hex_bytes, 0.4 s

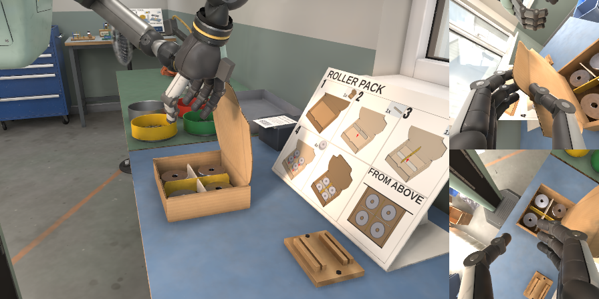R -73 188 635, -33 89 32, 60 -7 80, 44, tips 0 -32 145, 23 30 146, 0 30 146, -23 30 146. L -26 192 868, 54 16 -83, -46 88 -14, 14, tips 0 17 145, 23 -22 149, 0 -15 146, -23 -15 147. Base. Camera 1234, 0 39 92, 100 1 0

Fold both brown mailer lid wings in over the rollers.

531A635EF7FAC4EA00A5A8008008008008008008008008008008008007F18AC800A54801EE0E548008008008008497E5800800800800800800800800800
